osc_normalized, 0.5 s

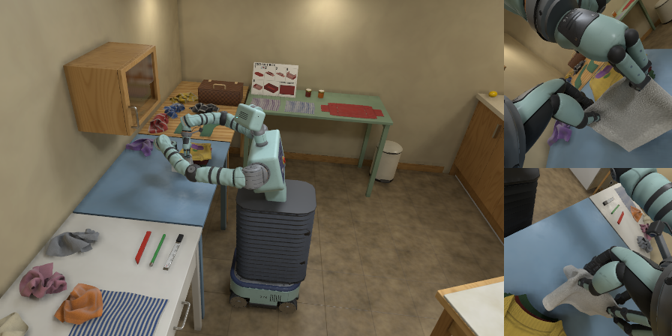R 526 -126 138, 0 -21 -98, 1 98 -21, 4, tips 13 33 103, 18 49 105, 6 50 106. L 610 -132 140, -1 -27 -96, 5 96 -27, 3, tips 13 -27 105, 18 -43 106, 3 -42 106. Base. Camera 13 1661 1227, 6 -84 -54, -99 -10 5

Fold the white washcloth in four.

[-0.001, -0.003, 0.000, 0.000, 0.000, 0.000, 1.00, 0.000, 0.000, 0.000, 0.000, 0.000, 0.000, 0.000, 0.000, 0.000, 0.000, 0.000, 0.000, 0.000, 0.000, 0.000, 1.00, 0.000, 0.000, 0.000, 0.000, 0.000, 0.000, 0.000, 0.000, 0.000, 0.000, 0.000, 0.000]
